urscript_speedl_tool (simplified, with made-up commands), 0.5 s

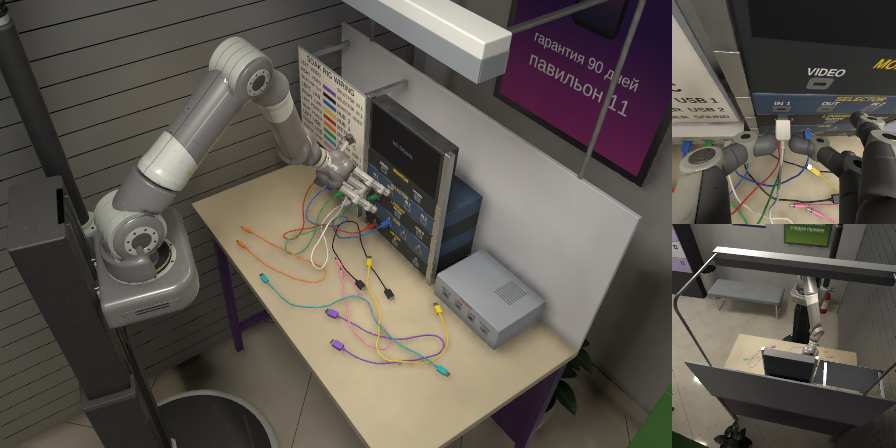R 74 1121 1357, 66 70 27, 46 -9 -88, 12, tips 0 -20 158, 30 95 176, 0 16 160, -30 95 176. Camera 1338, 0 69 73, 100 0 0

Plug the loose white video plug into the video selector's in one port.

speedl(in_tool([0.006, 0.002, 0.006, 0.13, -0.17, 0.00]), a=5)
rq_move(255)
set_thumb([0.000, 0.002, -0.001])
set_index([0.000, 0.000, 0.000])
set_middle([0.000, 0.000, 0.000])
set_ring([0.000, 0.000, 0.002])
